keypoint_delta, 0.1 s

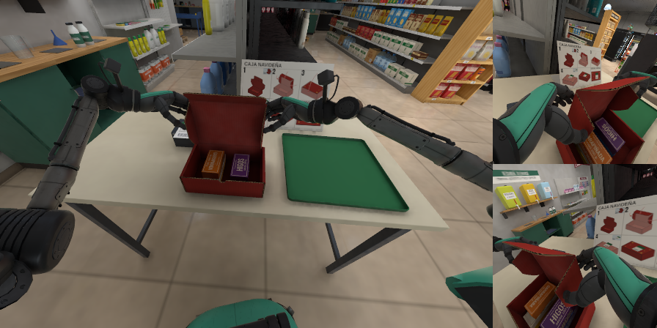R 62 269 447, -80 59 -8, -19 -12 98, 58, tips 14 12 124, 21 84 126, 4 86 125, -12 88 122, -28 90 109. L -170 271 463, 78 60 -19, -31 10 -94, 65, tips 14 -7 124, 21 -87 125, 4 -87 125, -12 -88 122, -27 -90 108. Base. Camera 1267, 2 71 70, 100 -3 0

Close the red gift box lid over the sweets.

R491498508519507469492501488t501489500i500503500m500502500r500500500l500500500 L508498507480504482502502482t501503500i500499500m500499500r500501500l500501500 B500500500
